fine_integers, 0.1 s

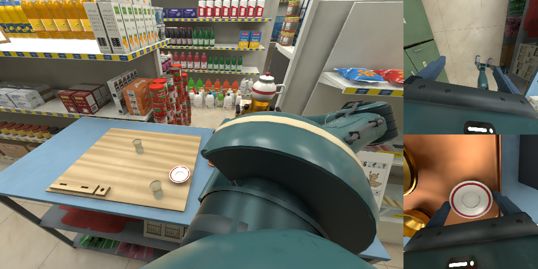R -55 -731 828, 0 -1 -100, -95 -31 0, 100. L 452 369 1133, 0 0 -100, 0 -100 0, 110. Base. Head -63 38. Camera 69 -77 1389, 36 -70 -62, -89 -46 0
-5477,-73078,82779,25419,-18409,126,9986,45212,36947,113315,-31415,-12,-1,11000,0,0,0,-10978,6629

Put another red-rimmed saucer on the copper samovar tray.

-5478,-73077,83379,25419,-18416,128,9987,45234,36963,113311,-31414,-11,-2,11000,-9,-3,-3,-10957,6629
